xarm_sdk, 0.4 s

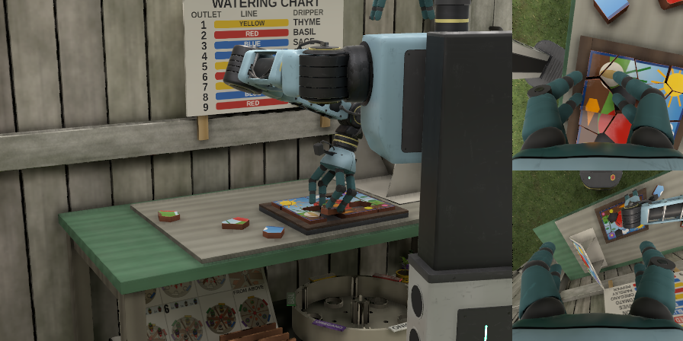R 442 -37 504, 0 0 -100, 0 100 0, 112, tips 19 -66 131, 19 66 131, -19 66 131, -19 -66 131. L 369 158 69, -19 34 -92, 87 49 0, 40, tips 19 28 131, 19 -28 131, -19 -30 131, -19 30 131. Base. Camera -1264 549 545, 96 -13 -23, -14 -99 -1
right.set_servo_cartesian([442.4, -37.1, 504.2, -179.9, -0.1, 180.0])
right.set_gripper_position(850)
right.move_thumb(18.6, -65.9, 131.2)
right.move_index(18.6, 65.7, 131.2)
right.move_middle(-18.6, 65.7, 131.2)
right.move_ring(-18.6, -65.7, 131.2)
left.set_servo_cartesian([369.4, 158.2, 68.8, 179.9, -23.2, 119.6])
left.set_gripper_position(307)
left.move_thumb(18.6, 28.3, 131.2)
left.move_index(18.6, -28.3, 130.6)
left.move_middle(-18.6, -30.4, 131.2)
left.move_ring(-18.6, 30.4, 131.1)
base.move(0.0, 0.0, 0.0)

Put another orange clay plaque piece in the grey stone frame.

right.set_servo_cartesian([442.3, -37.3, 504.2, -179.9, -0.1, 180.0])
left.set_servo_cartesian([369.3, 159.2, 64.4, 180.4, -23.5, 119.9])
left.set_gripper_position(306)
left.move_thumb(18.6, 28.3, 130.7)
left.move_index(18.6, -28.4, 130.6)
left.move_middle(-18.6, -13.4, 127.3)
left.move_ring(-18.6, 13.3, 128.1)
base.move(0.1, -0.2, 0.0)
